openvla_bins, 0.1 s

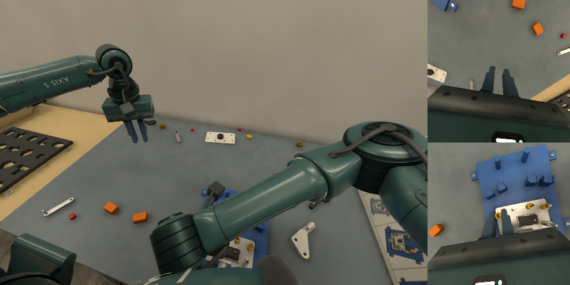R -15 206 418, 14 36 92, 96 18 -22, 13. L -216 -15 511, 0 77 64, -98 13 -16, 18. Base. Head 17 40. Camera 488, 0 -76 -64

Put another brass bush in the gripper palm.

128 130 129 128 128 128 0 128 128 128 128 128 128 41 128 128 128 128 128
